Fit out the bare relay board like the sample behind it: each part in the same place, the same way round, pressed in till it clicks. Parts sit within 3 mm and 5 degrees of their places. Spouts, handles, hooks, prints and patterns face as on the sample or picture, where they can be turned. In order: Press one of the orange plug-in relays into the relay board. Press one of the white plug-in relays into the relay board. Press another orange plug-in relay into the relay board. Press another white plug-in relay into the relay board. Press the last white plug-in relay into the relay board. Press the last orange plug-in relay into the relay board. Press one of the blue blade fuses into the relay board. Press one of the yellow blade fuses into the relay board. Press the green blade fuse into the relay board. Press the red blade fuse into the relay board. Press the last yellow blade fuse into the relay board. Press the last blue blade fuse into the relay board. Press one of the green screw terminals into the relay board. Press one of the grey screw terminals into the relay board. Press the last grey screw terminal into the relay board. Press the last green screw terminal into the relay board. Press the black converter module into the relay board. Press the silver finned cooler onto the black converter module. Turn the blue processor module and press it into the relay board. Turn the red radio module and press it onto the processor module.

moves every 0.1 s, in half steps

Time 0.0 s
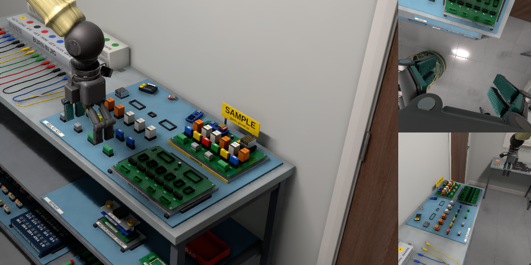C534 R445707561501600501565500424112e356578595

hold
B505500504
B518500514
B532501525
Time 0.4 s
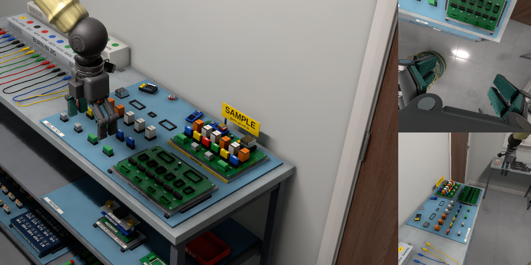C534 R448707568501600501567500426112e358577598

R506504513 B540501532
B538501529
B527501521
R492494488
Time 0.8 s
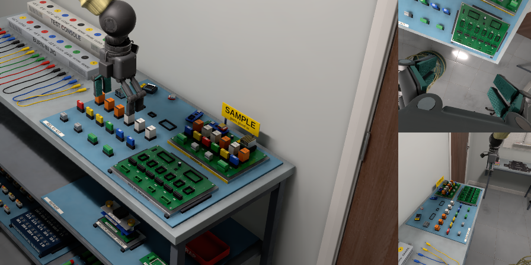C534 R460708594500600500573500432112e366578617

hold
hold
hold
hold
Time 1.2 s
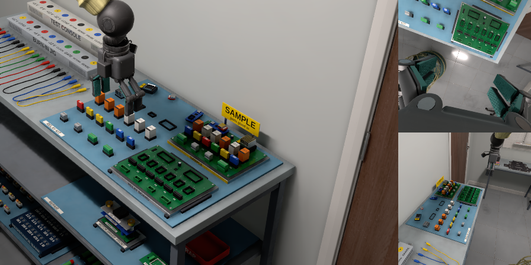C534 R459708592500600501573500431112e366577617

hold
hold
hold
hold
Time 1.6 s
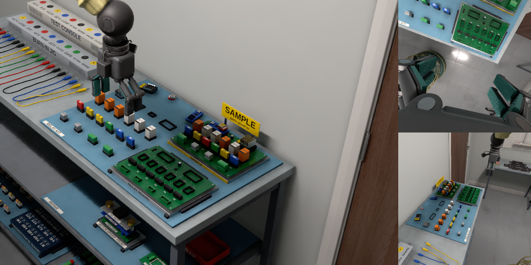C534 R459707592501600501573500431112e366577617

R499510522500508500460
R495520540500520500460
R491532567500532500460
R492542587500540500460e487548585
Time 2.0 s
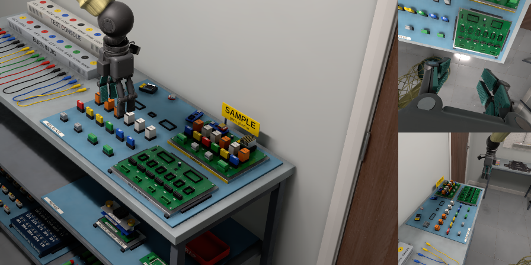C534 R458713602500600501560500420064e366581624

R491548596500542500477e489544572
R491550596500544500500e497524535
R490548592499546498500e507508508
R492548592500546500500e513504500
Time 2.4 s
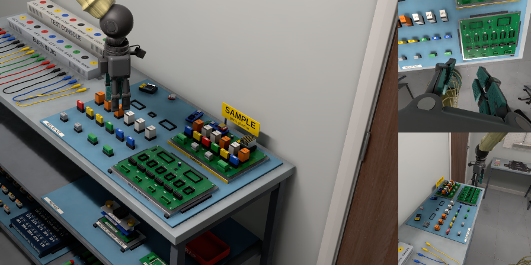C534 R455723623501600499530499405049e364588635

R491548596502544499500e517508500
R492550598502544499500e520512504
R492548598502544499500e523514507
R491546596502544499500e517524519
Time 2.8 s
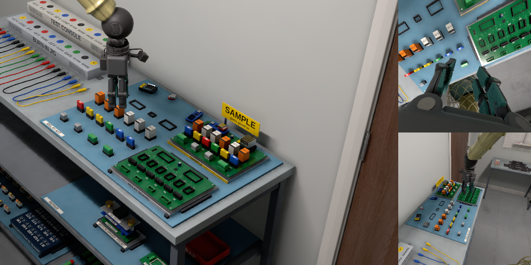C534 R453734644500600500497500400049e368591637

R491548596502546499500e517528526
R491548596500546500500e522528522
R491548596500544500500e522530522
R491548596502544499500e518536528
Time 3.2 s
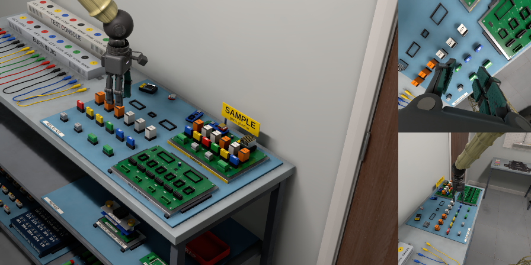C534 R451745664499600499464499407049e372599644

R491548596502544499500e519538530
R490548594501546497500e524538526
R492546587501548497500e521538523
R494540574502548499500e515538524
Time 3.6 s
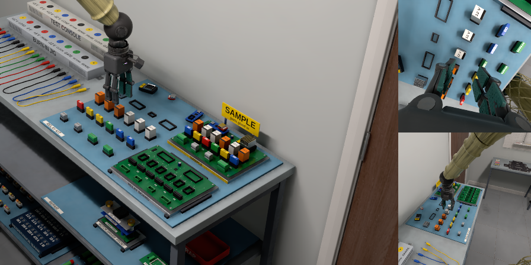C534 R449755684500600499434499424049e375608650

R496534556502532499500e512534521
R497528541e517522511
R497522522e523512498
R500516506e523504492
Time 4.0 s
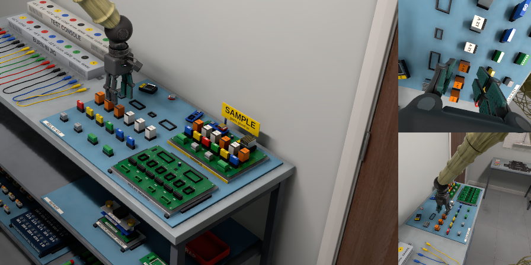C534 R449761691500600499427500431049e379613654

R500512500
R498506501
R498502501
hold
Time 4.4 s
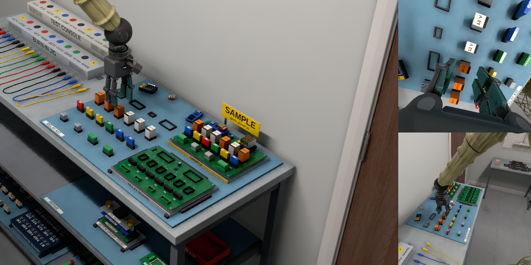C534 R448762692500600500428500431049e380614653

hold
hold
hold
R500520500
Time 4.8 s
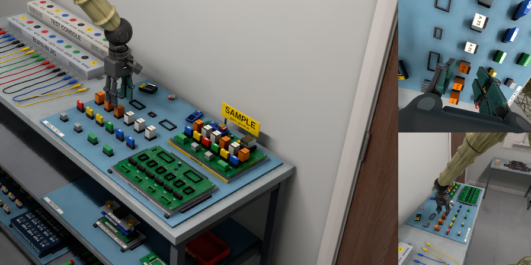C534 R449762691500600500428500431049e380614653

R500540500
R500546500
R500536500
R498522501
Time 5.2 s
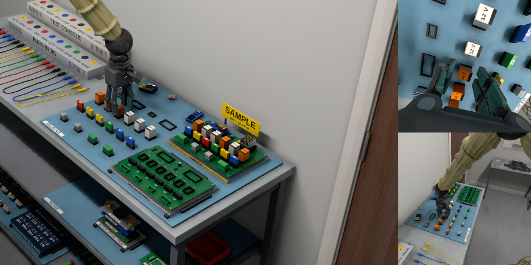C534 R449771691500600500428500431049e384619655

R498512501
hold
hold
R499498498500500500460
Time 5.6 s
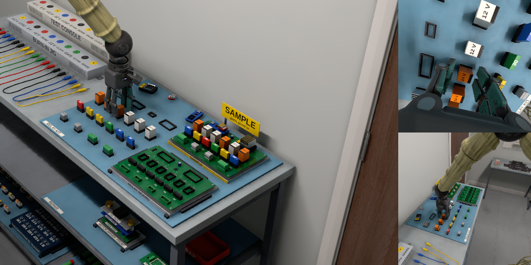C534 R449772692500600500428500431049e384620655

R499498498500500500460
R500500500500500500460
R500500500500500500468
R500496500
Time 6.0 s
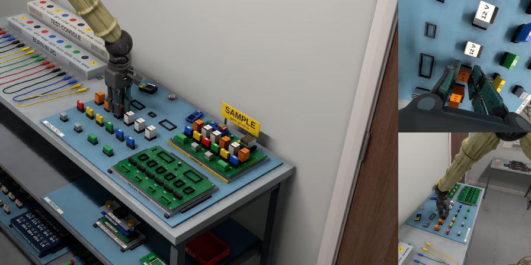C534 R449772691500600500428500431027e384620655

R500476500
R500454500
R502434493
R511430482
